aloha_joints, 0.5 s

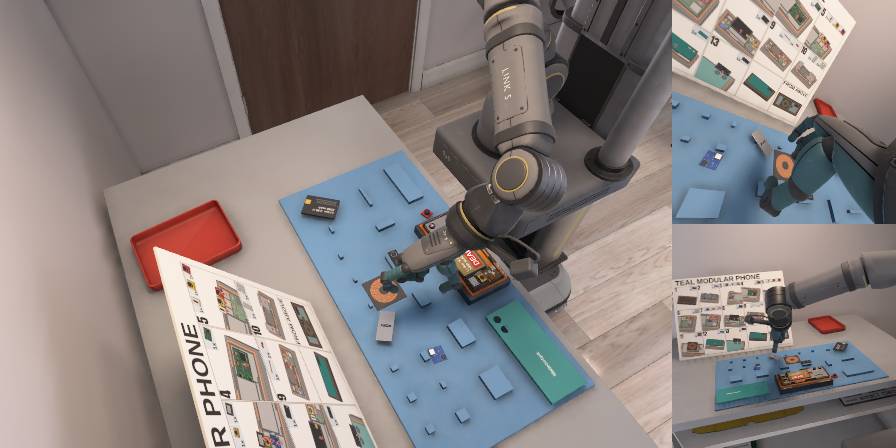R joints 3 27 59 98 -66 66 107, 464 272 893, 7 13 -99, 90 -43 1, 36, tips 13 7 93, 12 75 93, 6 37 61. Torso joints 410. Base. Camera 684 509 1490, -23 -54 -81, -89 45 -4
[0.048, 0.468, 1.021, 1.703, -1.147, 1.149, 1.861, 0.44, 0.013, 0.007, 0.093, 0.012, 0.075, 0.093, 0.006, 0.037, 0.061, 0.410, 0.000, 0.000, 0.000]

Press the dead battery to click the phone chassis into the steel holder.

[0.306, -0.281, 0.918, 2.192, -0.262, 0.612, 1.031, 0.42, 0.012, 0.007, 0.093, 0.012, 0.071, 0.094, 0.006, 0.037, 0.062, 0.410, 0.000, 0.000, 0.000]
